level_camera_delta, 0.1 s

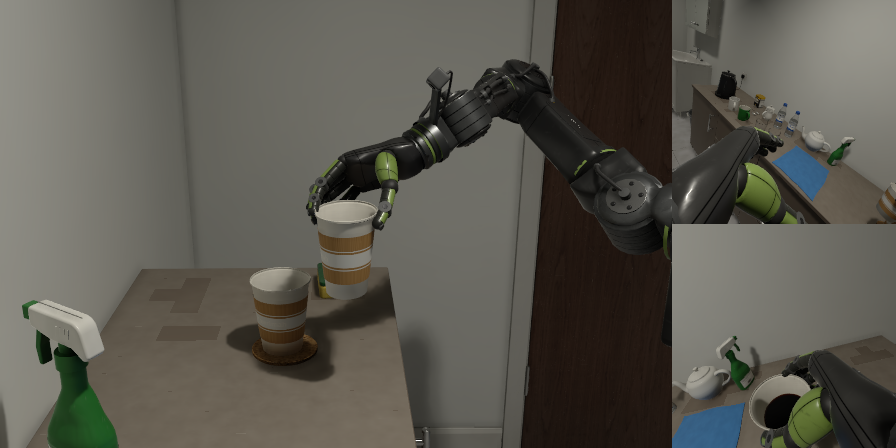R 13 305 925, -31 60 -73, -93 -4 36, 72, tips 15 5 125, 21 92 126, 4 91 125, -12 88 122, -27 88 110. L 423 178 640, -76 52 39, 51 10 85, 96, tips 15 12 123, 21 -106 124, 4 -106 125, -13 -107 122, -28 -104 102. Camera 556, 0 32 95, 100 1 0

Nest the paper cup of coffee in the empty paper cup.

R477497532500508500485t501511500i500491501m500497500r500499500l499501500 L500500500
